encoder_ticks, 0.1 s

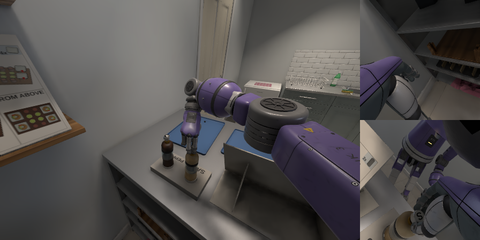R joints 107 10 -95 36 124 -114 -128, 511 -96 1100, 0 0 -100, -94 35 0, 21, tips 15 29 125, 24 65 125, 6 65 126, -10 40 66. L joints -7 5 -7 91 -22 -37 40, 304 200 654, 0 -1 -100, -96 -30 0, 96, tips 15 12 123, 21 -106 124, 4 -106 125, -13 -107 122. Torso joints 508. Base. Head -6 29. Camera 129 -9 1431, 87 -9 -48, -10 -100 0
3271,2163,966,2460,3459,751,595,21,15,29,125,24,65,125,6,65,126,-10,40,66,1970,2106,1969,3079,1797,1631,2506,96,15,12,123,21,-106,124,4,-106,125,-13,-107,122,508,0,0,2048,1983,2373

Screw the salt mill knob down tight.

3270,2177,972,2480,3465,765,626,6,15,30,125,24,62,125,6,63,125,-10,40,65,1970,2105,1969,3079,1797,1630,2506,96,15,12,123,21,-106,124,4,-106,125,-13,-107,122,508,0,0,2048,1985,2372
